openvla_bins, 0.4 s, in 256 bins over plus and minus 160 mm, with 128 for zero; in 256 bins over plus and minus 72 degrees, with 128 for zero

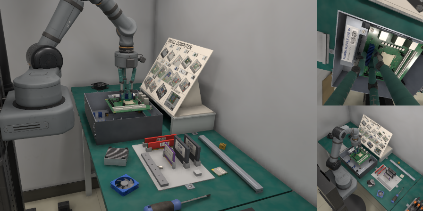R -150 -46 1199, -5 93 35, 99 10 -11, 21. Base. Camera 491, 5 -93 -35

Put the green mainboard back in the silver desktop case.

127 153 139 129 128 129 0 128 128 128
